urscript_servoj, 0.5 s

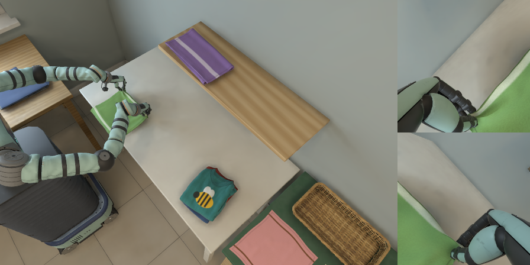R joints 66 35 -59 74 55 -66 72, 650 -114 51, 5 5 -100, 99 9 5, 1, tips 12 29 105, 14 43 105, 4 44 105. L joints 59 30 -45 75 49 -74 69, 648 115 50, 5 -6 -100, -100 3 -5, 1, tips 13 -28 105, 20 -41 105, 3 -42 105. Torso joints 232. Base. Camera 330 -950 1276, 33 40 -86, 77 -63 0
servoj([1.1455, 0.6187, -1.0276, 1.2947, 0.9662, -1.1523, 1.2480]) # right
rq_move(250) # right
set_thumb([0.012, 0.029, 0.105]) # right
set_index([0.014, 0.043, 0.105]) # right
set_middle([0.004, 0.044, 0.105]) # right
servoj([1.0212, 0.5200, -0.7841, 1.3044, 0.8592, -1.2987, 1.2067]) # left
rq_move(252) # left
set_thumb([0.013, -0.028, 0.105]) # left
set_index([0.020, -0.041, 0.105]) # left
set_middle([0.003, -0.042, 0.105]) # left
set_torso([0.232])
set_base([0.000, 0.000, 0.0000])

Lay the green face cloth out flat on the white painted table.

servoj([1.1675, 0.5912, -1.0305, 1.2293, 0.9723, -1.1360, 1.2111]) # right
rq_move(255) # right
set_thumb([0.015, 0.049, 0.098]) # right
set_index([0.017, 0.030, 0.100]) # right
set_middle([0.004, 0.039, 0.102]) # right
servoj([1.0511, 0.4968, -0.7869, 1.2362, 0.8567, -1.2831, 1.1836]) # left
rq_move(255) # left
set_thumb([0.015, -0.045, 0.099]) # left
set_index([0.017, -0.032, 0.101]) # left
set_middle([0.004, -0.037, 0.102]) # left
